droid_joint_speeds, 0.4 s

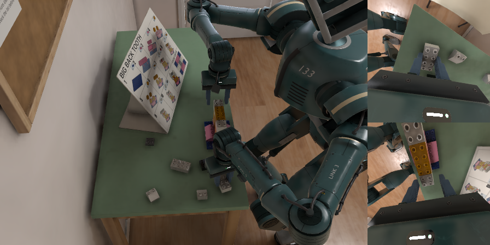R joints 88 37 -81 129 -86 97 12, 318 -102 855, 0 0 -100, 98 -18 0, 51. L joints 82 45 -95 121 80 -84 -8, 371 152 754, 0 0 -100, 99 10 0, 30. Torso joints 255. Base. Camera 590 683 1694, -12 -64 -76, -97 22 -3

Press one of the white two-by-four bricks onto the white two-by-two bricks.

[-0.03, -0.15, -0.01, -0.79, -0.14, 0.02, -1.29, 0.53, 0.38, -0.32, 0.25, 0.04, 0.49, -0.29, 0.16, 0.82, -0.001, 0.000, 0.000, 0.000]
